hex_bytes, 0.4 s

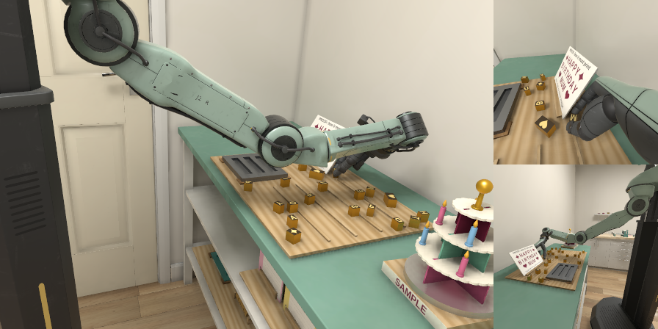R 301 415 1026, -54 83 14, 22 -1 97, 7, tips 20 37 149, 21 75 151, 8 53 89, -13 48 80. Base. Camera 452, 2 38 93, 100 -6 0

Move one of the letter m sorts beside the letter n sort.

8047F67EA800800800FFF80C8467EF8067BD7EF8017F87BD8008017BE800800800
